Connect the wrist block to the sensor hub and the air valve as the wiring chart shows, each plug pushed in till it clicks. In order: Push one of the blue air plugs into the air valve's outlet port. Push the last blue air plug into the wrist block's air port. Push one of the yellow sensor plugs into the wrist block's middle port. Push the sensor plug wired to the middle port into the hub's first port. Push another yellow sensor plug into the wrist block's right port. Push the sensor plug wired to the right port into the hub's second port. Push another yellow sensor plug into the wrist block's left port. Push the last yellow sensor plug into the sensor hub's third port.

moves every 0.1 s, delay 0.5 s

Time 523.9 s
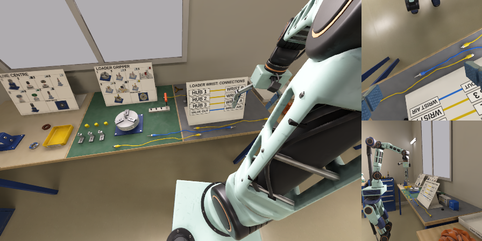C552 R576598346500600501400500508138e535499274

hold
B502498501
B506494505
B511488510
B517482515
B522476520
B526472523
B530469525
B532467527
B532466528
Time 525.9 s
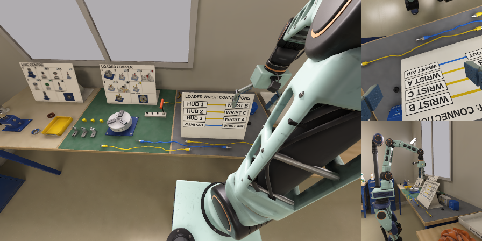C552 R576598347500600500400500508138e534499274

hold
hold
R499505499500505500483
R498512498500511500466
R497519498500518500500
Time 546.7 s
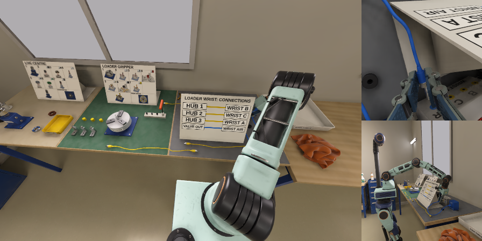C552 R601661382452587502413452504014e580556327

R502501504500501500500
R503502509
R502502509500501501500
R501502508
R501501507501501500500
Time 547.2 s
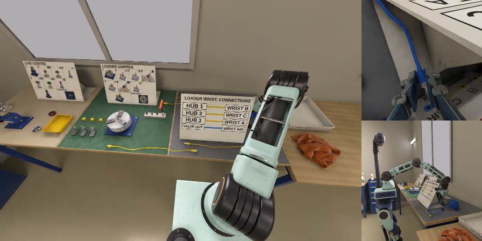C552 R598663384453588503412452507014e579556328

R501500508
R501500510
R501500514
R502499516
R502499516502500499500
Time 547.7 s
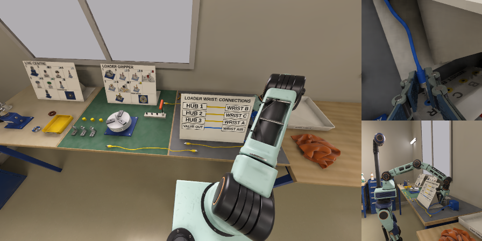C552 R599664388452588504413452508014e580560329

R502499517
R502499519
R502499516
R501499509
R501499503
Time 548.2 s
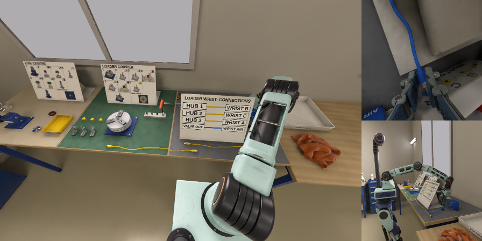C552 R600664394452588504413452508014e581567331

R500499498502501500500
R500499497501501500500
hold
hold
R501498499
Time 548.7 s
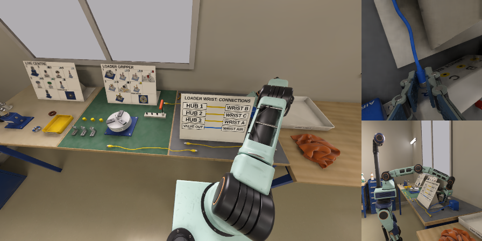C552 R600664397452588503413452508014e581570332

R501498500500500500522
R501498501500500500500
hold
hold
R500500499
